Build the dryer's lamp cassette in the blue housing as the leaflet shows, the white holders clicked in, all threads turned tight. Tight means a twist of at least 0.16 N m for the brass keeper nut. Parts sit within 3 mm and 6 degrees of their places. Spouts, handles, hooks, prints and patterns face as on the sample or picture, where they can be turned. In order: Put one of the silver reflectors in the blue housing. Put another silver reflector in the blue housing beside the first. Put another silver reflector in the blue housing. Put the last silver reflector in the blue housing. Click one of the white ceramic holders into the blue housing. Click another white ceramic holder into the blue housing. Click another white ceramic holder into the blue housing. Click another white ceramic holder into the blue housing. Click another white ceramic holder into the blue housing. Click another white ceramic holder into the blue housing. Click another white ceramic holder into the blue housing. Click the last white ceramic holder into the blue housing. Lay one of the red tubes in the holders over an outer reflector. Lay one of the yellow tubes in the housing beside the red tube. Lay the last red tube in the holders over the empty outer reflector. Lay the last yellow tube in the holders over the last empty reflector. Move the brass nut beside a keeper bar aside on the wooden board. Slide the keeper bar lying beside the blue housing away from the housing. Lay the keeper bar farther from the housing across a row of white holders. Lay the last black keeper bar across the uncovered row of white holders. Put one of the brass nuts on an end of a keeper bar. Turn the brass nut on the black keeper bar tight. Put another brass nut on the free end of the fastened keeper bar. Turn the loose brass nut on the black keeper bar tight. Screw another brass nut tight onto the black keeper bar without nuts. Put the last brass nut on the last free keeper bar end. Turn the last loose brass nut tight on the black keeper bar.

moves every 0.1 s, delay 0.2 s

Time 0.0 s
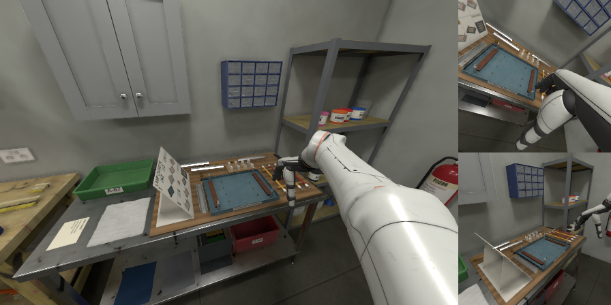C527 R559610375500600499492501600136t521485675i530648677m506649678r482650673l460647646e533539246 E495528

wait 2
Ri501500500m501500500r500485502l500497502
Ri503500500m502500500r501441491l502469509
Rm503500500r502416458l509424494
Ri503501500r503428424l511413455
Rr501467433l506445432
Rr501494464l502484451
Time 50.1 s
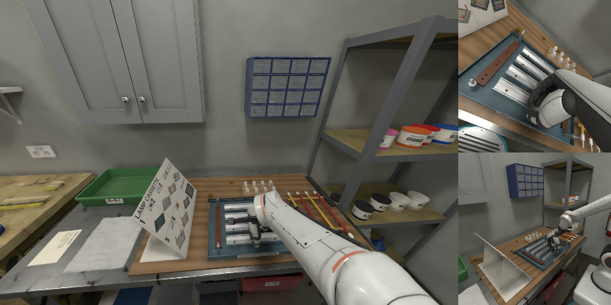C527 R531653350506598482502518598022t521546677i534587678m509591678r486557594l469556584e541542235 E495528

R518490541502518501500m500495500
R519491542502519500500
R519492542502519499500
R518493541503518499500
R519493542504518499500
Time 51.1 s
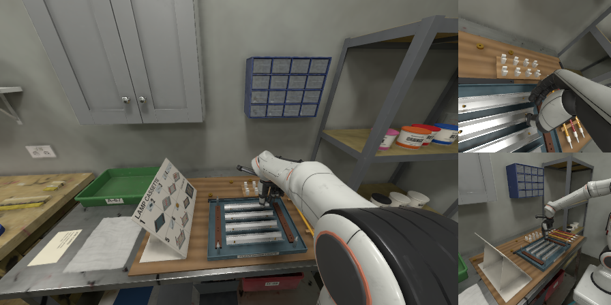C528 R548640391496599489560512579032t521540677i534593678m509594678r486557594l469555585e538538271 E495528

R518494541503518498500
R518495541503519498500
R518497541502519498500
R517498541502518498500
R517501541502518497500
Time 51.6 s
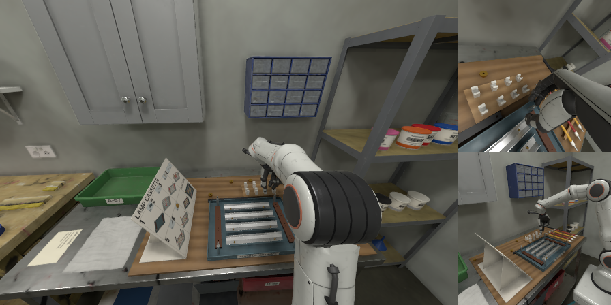C528 R558637414495600494584507554032t521540677i534593678m509594678r486557594l469555585e538545295 E495528

R517504540502518497500
R516511538502517498500
R514516535502516498500
R511522528502513498500
R507527517502508498500
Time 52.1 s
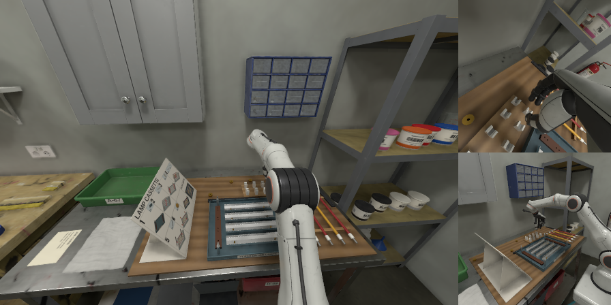C528 R567639436498600498598503522032t521540677i534593678m509594678r486557594l469555585e538562322 E495528

R504522507501504499500
R501510502
hold
hold
hold
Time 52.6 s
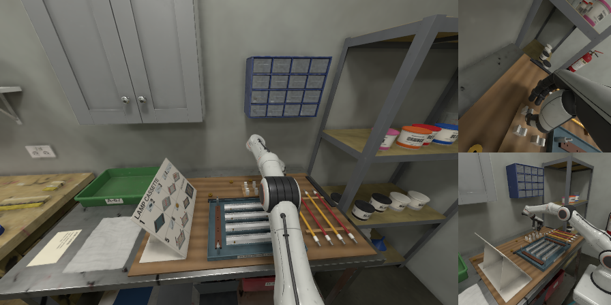C528 R571650445500600500600500507032t521540677i534593678m509594678r486557594l469555585e538577334 E495528

hold
R500498499
hold
hold
hold
R501507498500498500500t500502500i500498500m500497500
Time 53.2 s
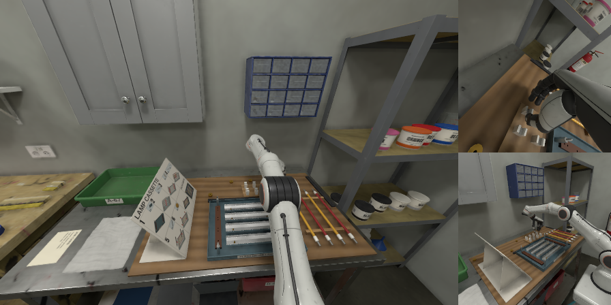C528 R571649445500600500600500507032t521540677i534593678m509594678r486557594l469555585e538577334 E495528

R501515498500495500500t500505500i500496500m500495500
R501518499m500495500
R500515499t500504500i500496500m500494500
R500509499t500504500i500496500m500494500
R500503499501499500500t500504500i500496500m500494500
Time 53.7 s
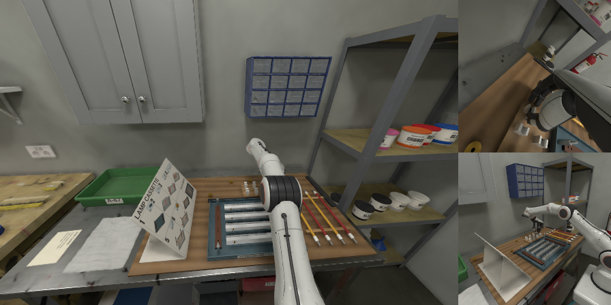C528 R571655445500600500599500512025t521543677i534590678m509589678r486557594l469555585e538576333 E495528

Rt500504500i500496500m500494500
R500498499500500500500t500504500i500496500m500494500
Rt500499500i500496500m500499499
R500499499i500495500
Rt501508498i499498499m500495498r500500499
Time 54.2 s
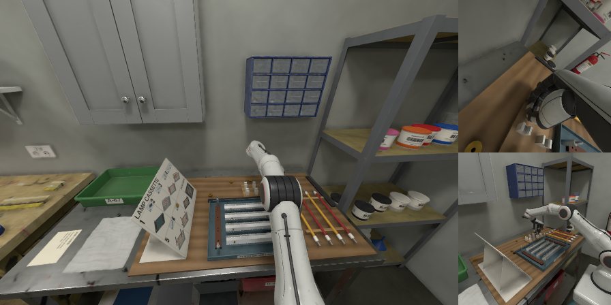C528 R571657445500600500599500513014t521548677i534584678m509582679r486557594l469555585e538576333 E495528

Rt502525492i498492496m499487495r500500496l501501497
Rt504538486i497486494m498482492l501501496
Rt504540483i497482493m498480490r500500496
R501497499r500500496l501501496
R501488498t504538484i496482493r500500496
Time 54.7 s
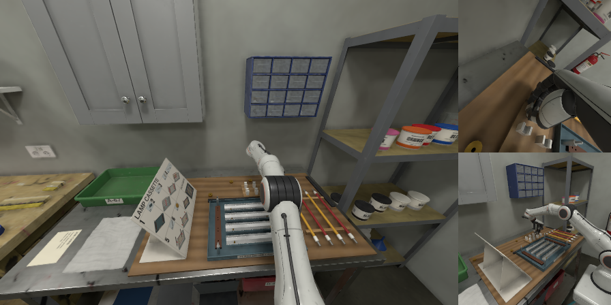C528 R571657445500600500599500513010t522550676i534582677m508580678r486557590l470556581e538576333 E495528

R500477496r500500496l501501497
R499464487r500501496l500501497
R499459476
R498460464500499500500r499501496l500501497
R497467456
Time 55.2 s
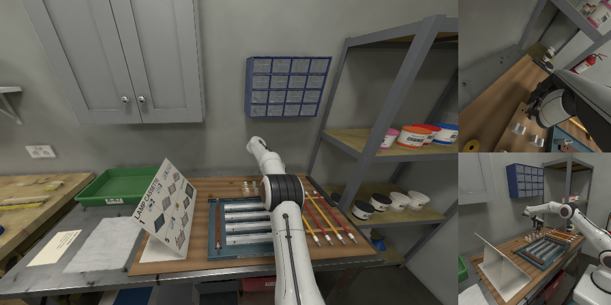C528 R571648443500600500599500512009t522550676i533582678m508580678r486557585l470557577e538572330 E495528

R497473451499499499500r499501497l500501497
R497480449499499499500
R496493448499499500500t503537484r500502498
R496507450
R497526461498499500500
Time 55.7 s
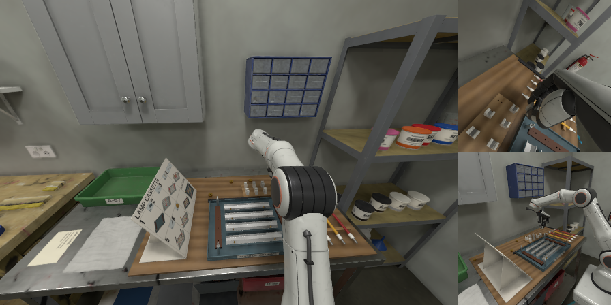C528 R569631420501600501599499514009t522550676i533582678m508580678r486559581l469559573e538551307 E495528

R498540475r499502499
R499543486
R500534493
R500517498
hold
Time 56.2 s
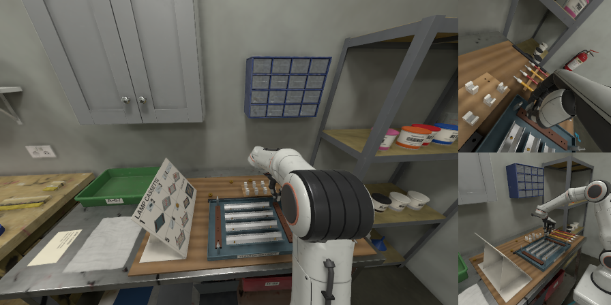C528 R568646402501600500599499516009t521551676i533582678m508580678r485561579l469559572e537544295 E495528

hold
hold
R501505499
R501510499499500500500
R501507498
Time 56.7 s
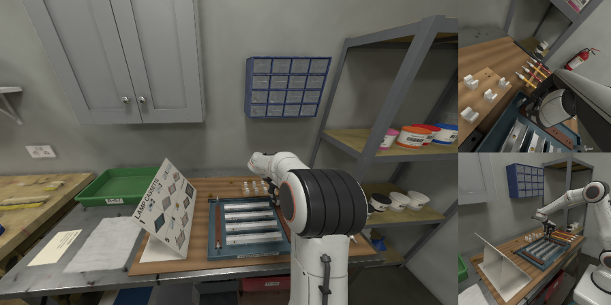C528 R568651401501600500599499516009t521551676i533582678m508580678r485561579l469559572e537545296 E495528

Rt503537484m499479489
hold
hold
R500505499
R500509499
